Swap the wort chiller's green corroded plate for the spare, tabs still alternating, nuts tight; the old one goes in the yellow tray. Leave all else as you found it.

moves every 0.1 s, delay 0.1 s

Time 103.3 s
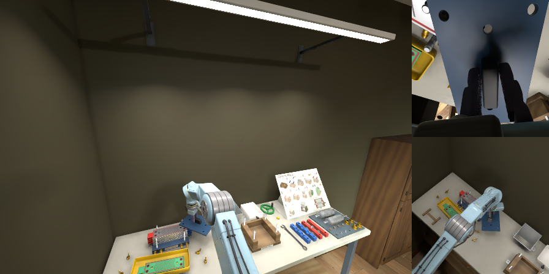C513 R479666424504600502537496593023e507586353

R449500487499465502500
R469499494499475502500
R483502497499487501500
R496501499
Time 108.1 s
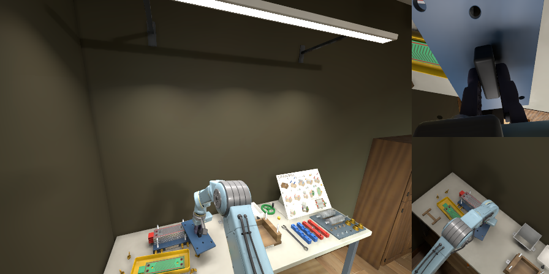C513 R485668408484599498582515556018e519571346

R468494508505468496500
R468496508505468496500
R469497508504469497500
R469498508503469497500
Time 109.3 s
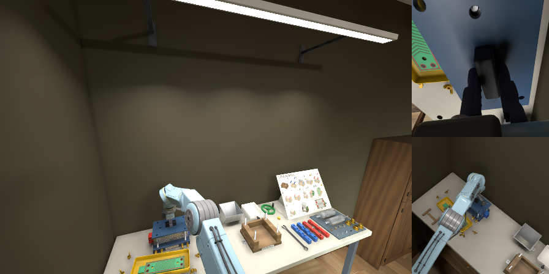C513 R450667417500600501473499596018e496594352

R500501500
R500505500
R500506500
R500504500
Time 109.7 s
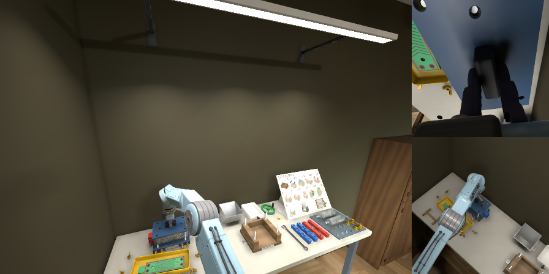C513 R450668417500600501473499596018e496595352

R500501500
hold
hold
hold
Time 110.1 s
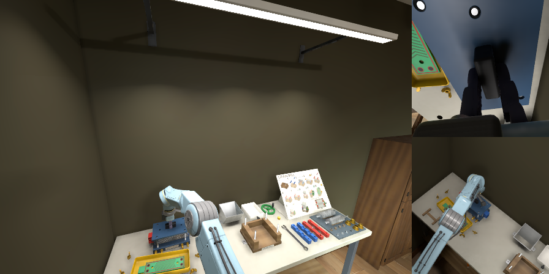C513 R450670417500600501473499596018e496595353

R500502500
R500505500
R500506500
R501504500
hold
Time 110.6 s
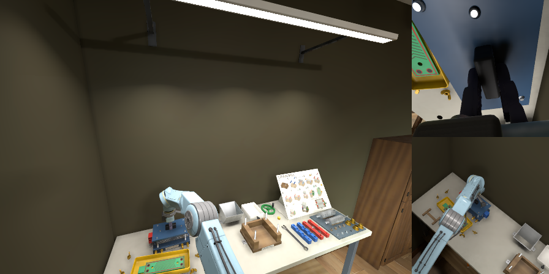C513 R450672417500600501473499596018e496596353

hold
hold
R499501500500499500512
hold
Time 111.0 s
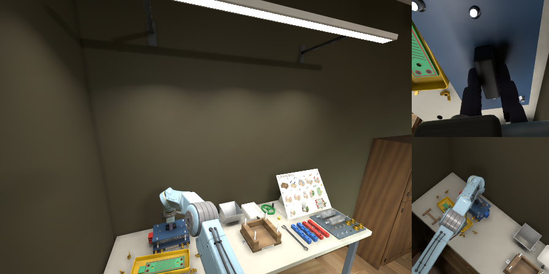C513 R450673417500600501473499596018e496596353

R500501500500500500500
hold
R500499500
R500493498
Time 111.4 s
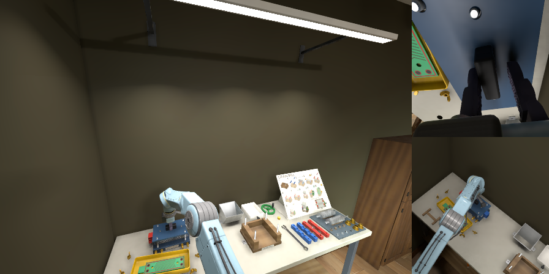C513 R450673417500600501473499596030e496597353

R501487496
R503483494500503500500
R506483492501507500516
R512489483502515500500
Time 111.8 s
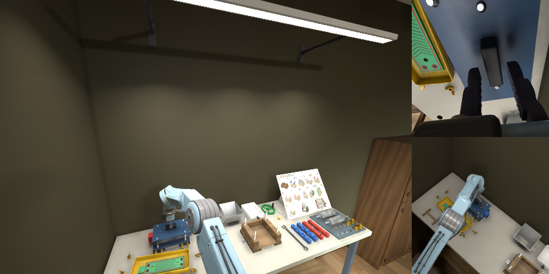C513 R451667415500600501476499597030e497593352

R519496474502523501500
R524504467502529501500
R526510463502533502500
R525516461503534502500
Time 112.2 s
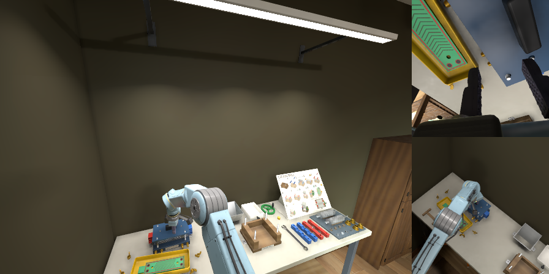C513 R459667404499600505511496599046e502577345

R526520462503534502500
R525523463502533502500
R526524463502533503500
R525523464502532503500
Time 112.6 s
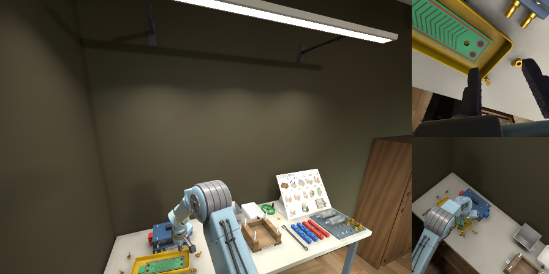C513 R470676387499600509558493581046e503566336

R524523464502531504500
R518522473502524503500
R511519485501514501500
R504514494500506500500
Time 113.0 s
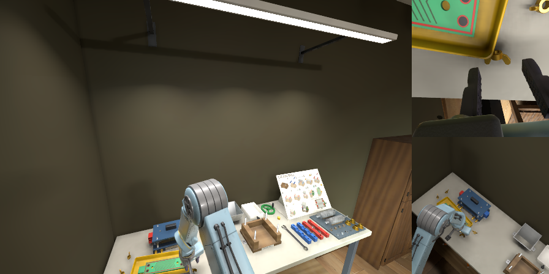C513 R478685374498599513585495552046e499563332

hold
hold
hold
R500505501
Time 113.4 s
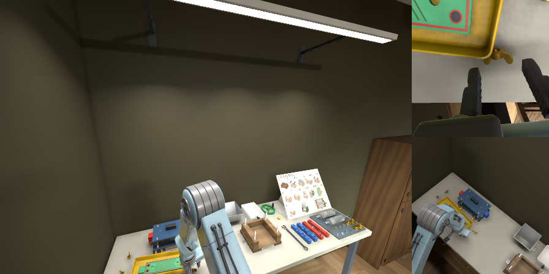C513 R479688373498599513587495549046e498565332

R500511501
R500514502
R500513502
R500510502
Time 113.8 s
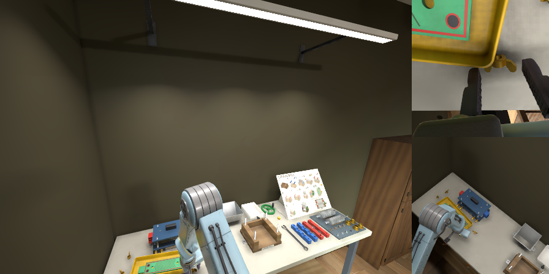C513 R479692374498599513587495550046e497567334

R501507502500500500496
hold
R502502500
R502502500500501500491
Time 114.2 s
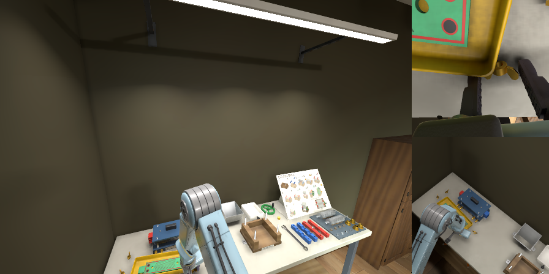C513 R479694375498599513587495550042e496569336

hold
hold
hold
R502502500500500500495
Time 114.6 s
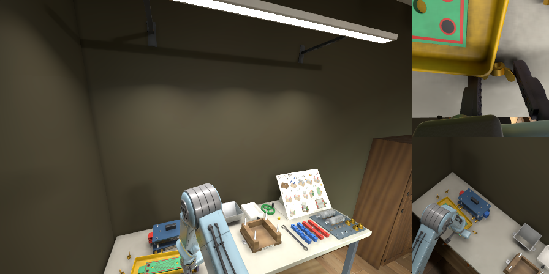C513 R480694375498599513587495549037e496569336

hold
R501502500
hold
hold
R500494500
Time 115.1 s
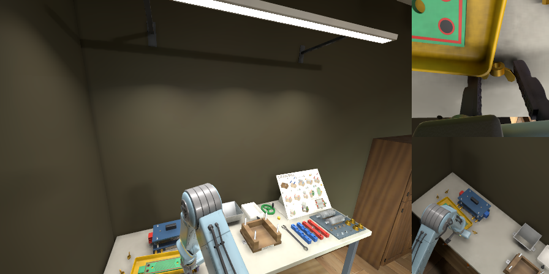C513 R480694375498599513587496549036e496569336

R500487500
R501483500
R501484500
R500490500
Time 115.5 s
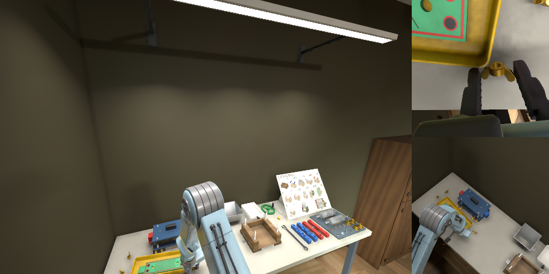C513 R480690375498599513587495549036e498566334

hold
hold
hold
R500493500502493500500
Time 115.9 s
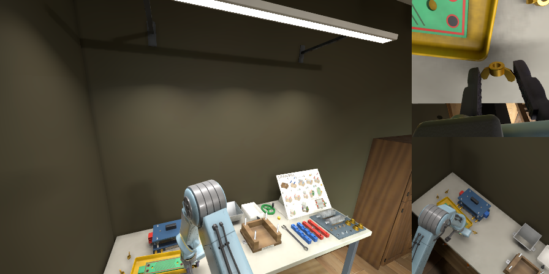C513 R480687375498599513587495549036e499564333

R501487500504485500500
R502488499506479499500
R502493499508475499500
R501497499509472499500
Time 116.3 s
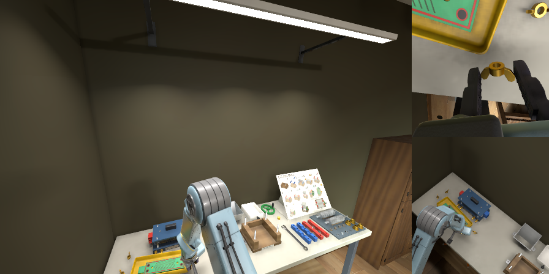C513 R480683374495598519573491568036e501561330

R502498499510472498500
R502500499510472497500
R501500499511472496500
R503500500511473495500
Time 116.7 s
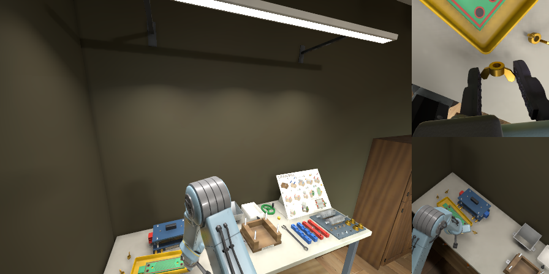C513 R481682374488595530538477589036e501559328

R502501499512473495500
R502502499512474494500
R502502499512474493500
R502501499513475492500
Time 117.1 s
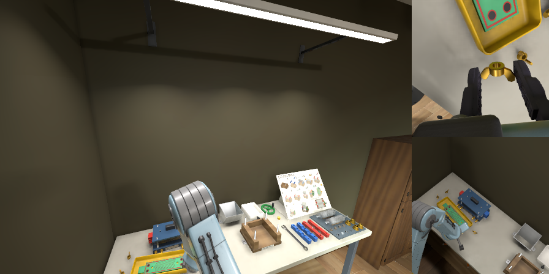C513 R482683374482590540498459591036e491560323

R502502500513475492500
R502502499513476491500
R502502500514476491500
R502502499515476490500
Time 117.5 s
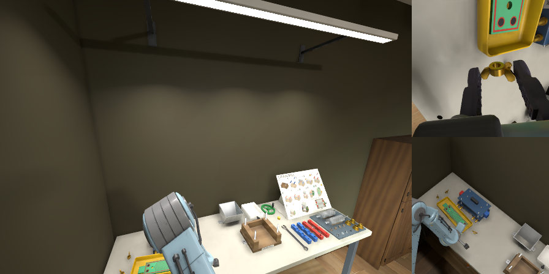C513 R483683373477584550460445574036e479566318

R502503499515477489500
R502503499515478489500
R502503499516478488500
R502503500516479487500
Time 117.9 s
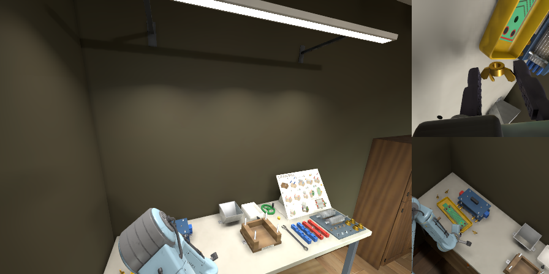C513 R484684373471576559430442541036e467575315

R502503499516480487500
R502503499517480486500
R502503499517480486500
R502503499517481485500
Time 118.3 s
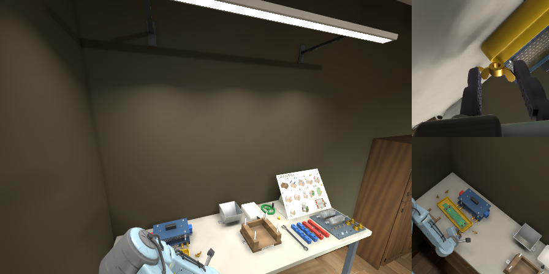C513 R484686372466566567412453502036e457587313

R502503500517482485500
R502503499518483484500
R502504499518484484500
R502505499517485484500
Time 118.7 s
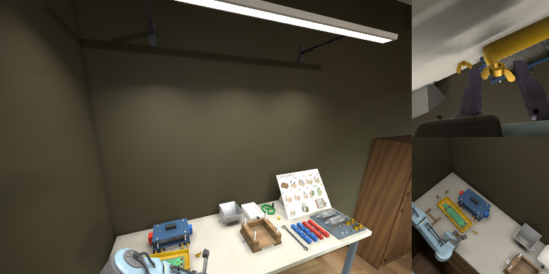C513 R485687372462557573407479469036e449601311

R502505500515488487500
R501506500509493492500
R501508499
R500507500
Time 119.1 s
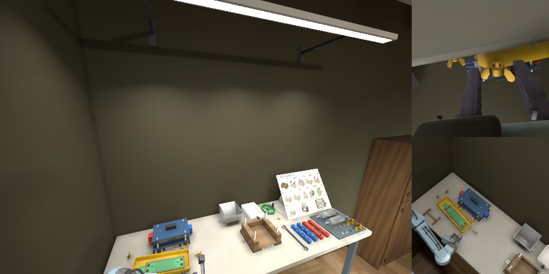C513 R486689371460550577412501453036e445615310

R500506500
R500504500
hold
hold
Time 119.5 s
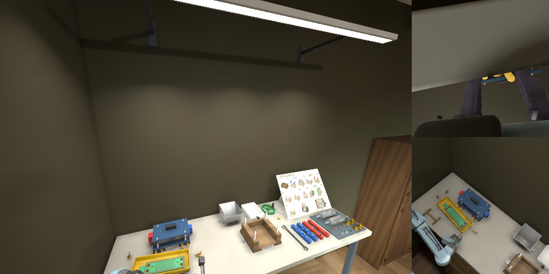C513 R486692371460550577411500453036e445617311

hold
R500500500500500500512
hold
hold
hold
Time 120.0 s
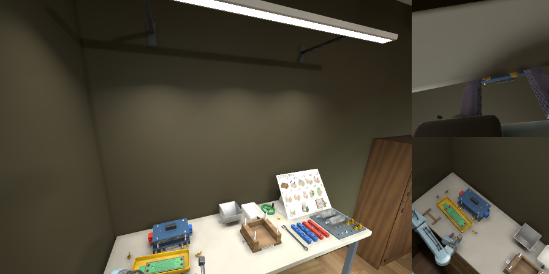C513 R486692371460550577411500453049e445617311

hold
hold
R501493501
R503486501499501501500
R502484501494505506500
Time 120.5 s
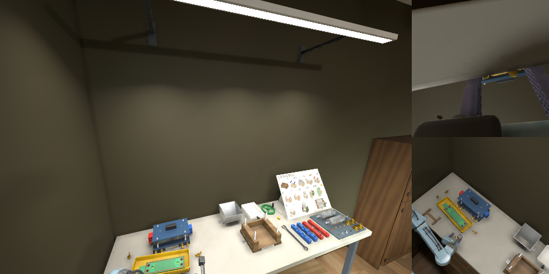C513 R486691372460550577412500453049e445616311

R500487500488510513500
R498492500481517520500
R498497499475524526476
R497499499472528528500
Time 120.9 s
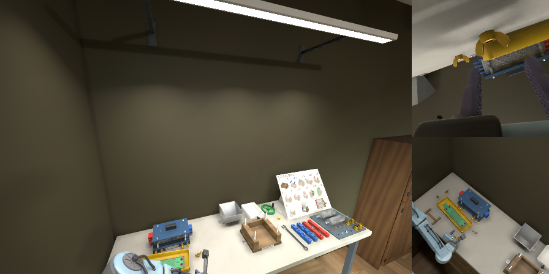C513 R486685372461555574408478469049e449602312

R497499499472530527500
R497500499473531525500
R497501498474533524500
R498501498475534523500
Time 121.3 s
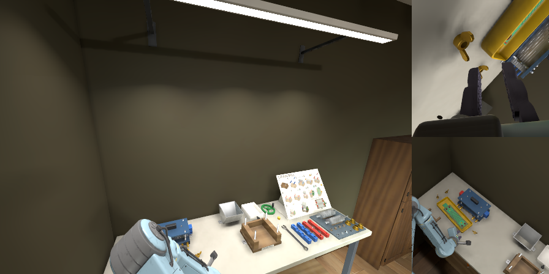C513 R485685372467569564424440525025e463581316

R498500498476535521500
R498500499476537520500
R497500499477538518500
R497500499478539516500
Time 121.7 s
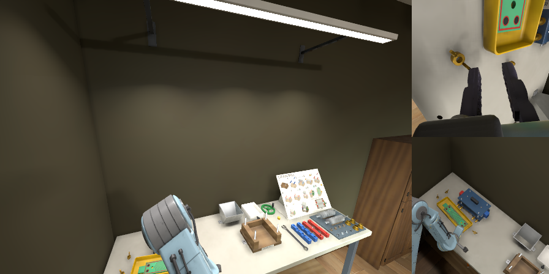C513 R484685371473581552473441576025e479568321

R498500498479540515500
R498500498480541514500
R498501498481542512500
R498501498481543510500
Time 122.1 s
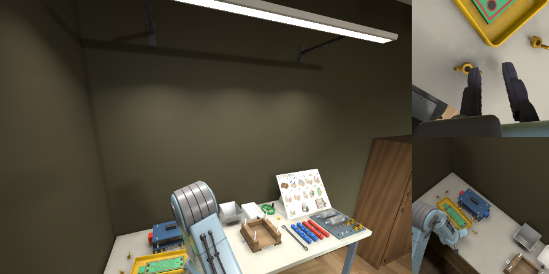C513 R483685370480590539536470588025e494561326

R498500498482544509500
R498500499483544507500
R497500498484545506500
R497501498485545504500
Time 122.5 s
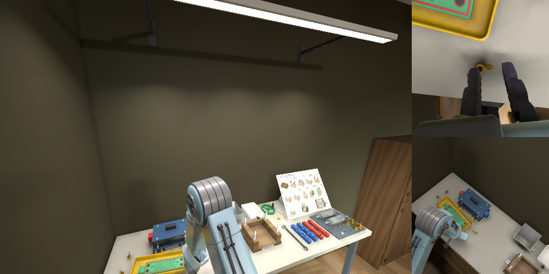C513 R482685370488596524586498550025e502560330

R497501498486544502500
R497501499487544500500
R498502499489542498500
R498505499491535497500
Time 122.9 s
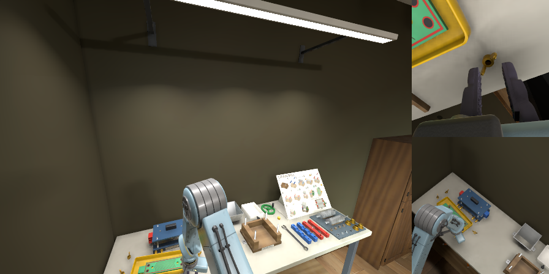C513 R481686369495599509599506485025e497562329

R498507499493527498500
R499505500497514499500
R501501500499504499500
R500500500
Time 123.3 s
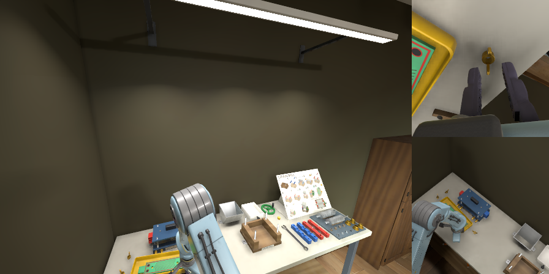C513 R480688369500600500585500447025e490566329

hold
R500501500
R501505500
R501511501
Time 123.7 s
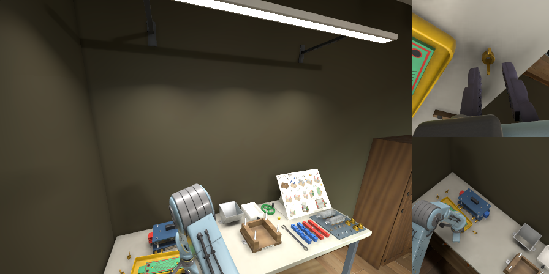C513 R480688369500600500585500447025e490566329

R501514502
R501513501500500500496
R502507500
R503502499
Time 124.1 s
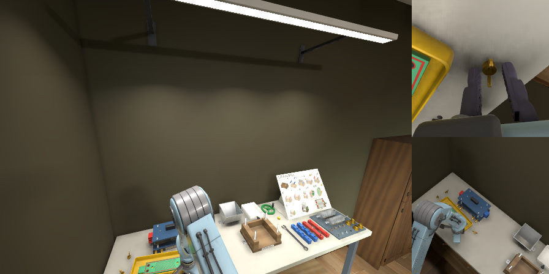C513 R481693369500600500585499447022e489570332

hold
hold
R500500500500500500480
hold
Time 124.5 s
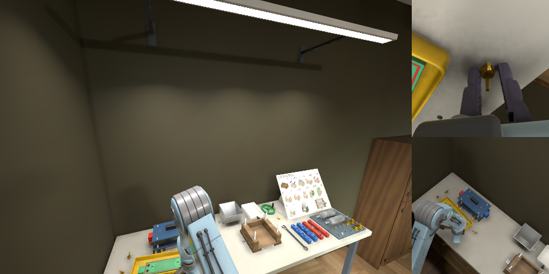C513 R481694369500600500585500447021e490570332

hold
hold
hold
hold
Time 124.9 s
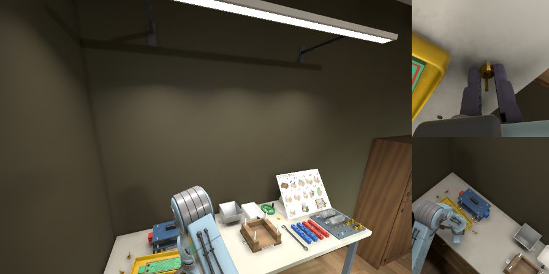C513 R481694369500600500585500447015e490570332

R500490502500498500500
R499481504500496500500
R498480505500494500500
R497483508500491500500
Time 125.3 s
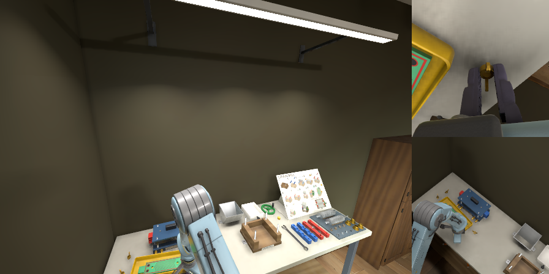C513 R481690370500600500586500449015e491567330

R495481519500480500500
R492478530500469501500
R489479538500460501500
R488480542500455500500
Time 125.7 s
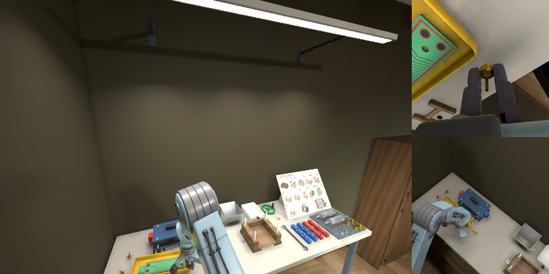C513 R479681378500600500597500476015e494565330

R488481543500454500500
R488481544500453501500
R488483544500452501500
R487486543500454500500
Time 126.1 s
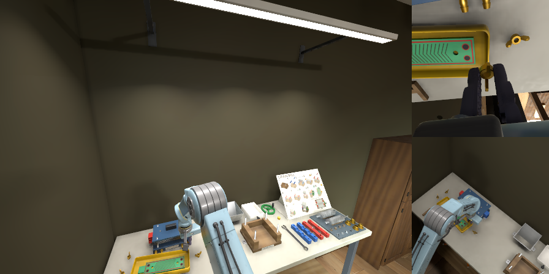C513 R474672396500600499590500543015e501569339

R489491536500462500500
R492496526501472501500
R496498514501484501500
hold
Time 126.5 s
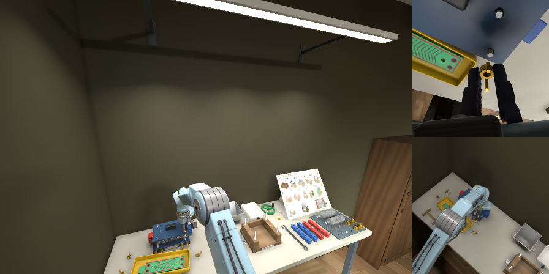C513 R470668411500600500553500585015e504579347

R500500500500499500500
R500500500
hold
R500501500
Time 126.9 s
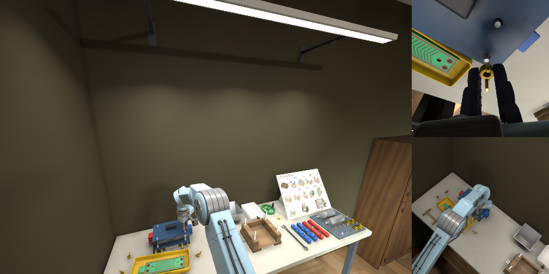C513 R469668412500600500548500587015e504580348

R501506501
R502511503
R501511503
R500508501
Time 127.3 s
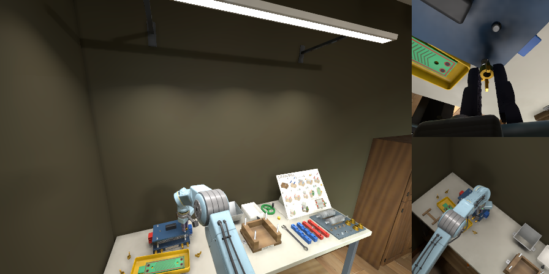C513 R470671413500600500549500587015e504581349

hold
R500503500
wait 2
R499501499
R498499498
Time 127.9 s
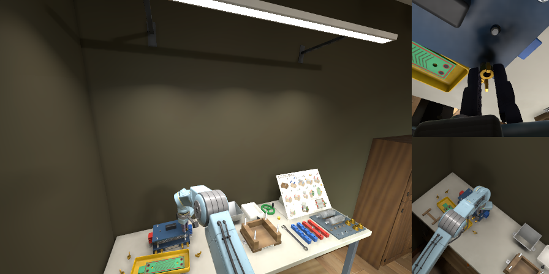C513 R470672414500600500549500587015e504582350

R498500497
hold
R500501501
R500501501
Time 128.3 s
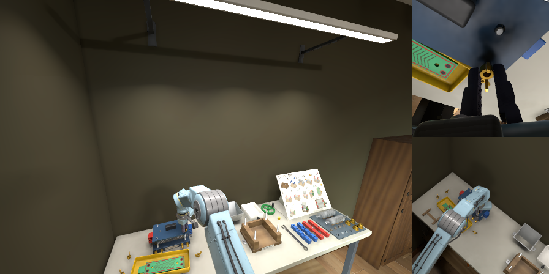C513 R469672413500600500549500587015e504582349

R500502500
R500502500
hold
hold
R500501500500500500524
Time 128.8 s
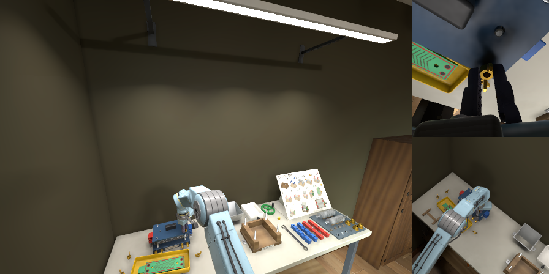C513 R469672413500600500549500587014e503582349

hold
hold
hold
hold
